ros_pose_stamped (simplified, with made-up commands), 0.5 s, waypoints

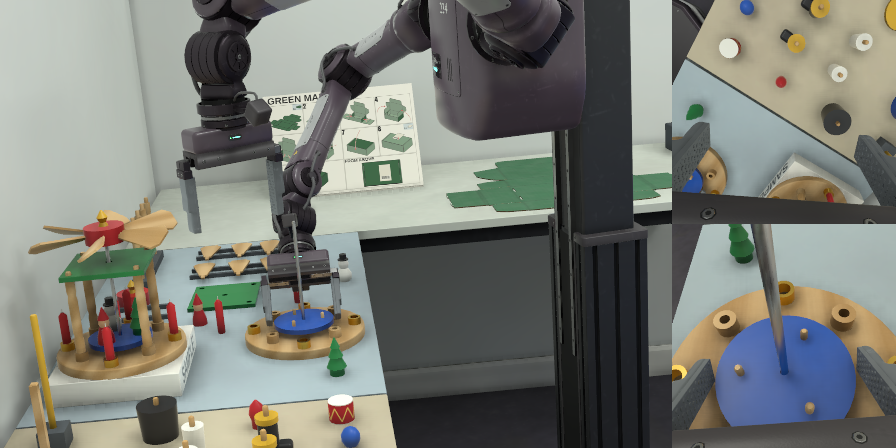R 396 -78 40, 8 79 -61, 99 -10 1, 108. L 505 270 321, 0 0 -100, 93 36 0, 110. Base. Camera 557 1578 649, -13 -96 -26, -98 16 -9
right_pose: {position: {x: 0.3962, y: -0.0776, z: 0.0396}, orientation: {x: -0.666, y: -0.602, z: -0.329, w: 0.293}}
right_gripper: {position: 0.1083}
left_pose: {position: {x: 0.5046, y: 0.2697, z: 0.3207}, orientation: {x: 0.565, y: 0.825, z: 0.000, w: 0.001}}
left_gripper: {position: 0.1100}
base: {forward: 0.0000, left: 0.0000, turn_left: 0.000}

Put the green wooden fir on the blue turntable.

right_pose: {position: {x: 0.3945, y: -0.0910, z: 0.0532}, orientation: {x: -0.670, y: -0.604, z: -0.321, w: 0.289}}
right_gripper: {position: 0.1100}
left_pose: {position: {x: 0.5046, y: 0.2696, z: 0.3207}, orientation: {x: 0.565, y: 0.825, z: 0.000, w: 0.001}}
